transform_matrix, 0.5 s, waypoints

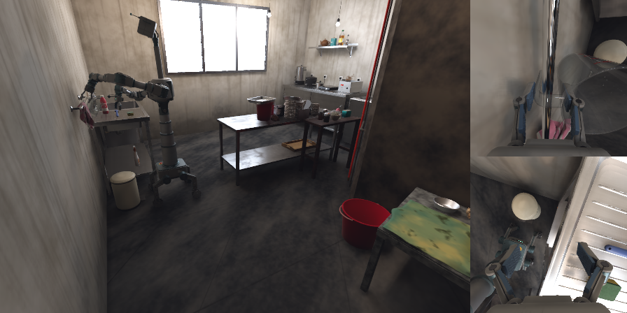R 435 -261 1019, 24 9 -97, 35 -94 1, 96. L 672 -12 1174, 51 1 -86, -86 -2 -51, 48. Base. Camera 375 2455 1537, -40 -82 -40, -90 44 0
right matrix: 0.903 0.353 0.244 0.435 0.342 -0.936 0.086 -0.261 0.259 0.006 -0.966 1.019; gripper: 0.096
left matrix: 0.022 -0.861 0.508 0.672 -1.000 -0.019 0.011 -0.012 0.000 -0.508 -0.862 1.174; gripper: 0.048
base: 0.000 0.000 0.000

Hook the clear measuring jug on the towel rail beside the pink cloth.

right matrix: 0.903 0.353 0.244 0.434 0.342 -0.936 0.086 -0.261 0.259 0.006 -0.966 1.019
left matrix: 0.022 -0.822 0.569 0.673 -1.000 -0.019 0.013 -0.013 0.000 -0.569 -0.822 1.167; gripper: 0.039
